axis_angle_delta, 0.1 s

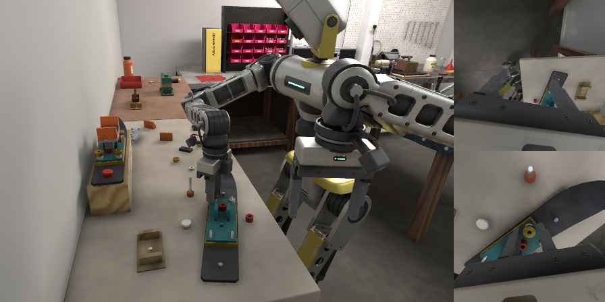R 377 40 47, 0 -1 -100, -77 -64 0, 34. L 334 391 217, 0 0 -100, 90 -43 0, 88. Base. Camera 663 697 514, -40 -81 -42, -91 42 3

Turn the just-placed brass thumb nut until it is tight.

right position: 0.0 0.0 0.0; rotation: 0.00 0.00 1.00 30.0
left position: 0.0 0.0 0.0
base: 0.0 0.0 0.0
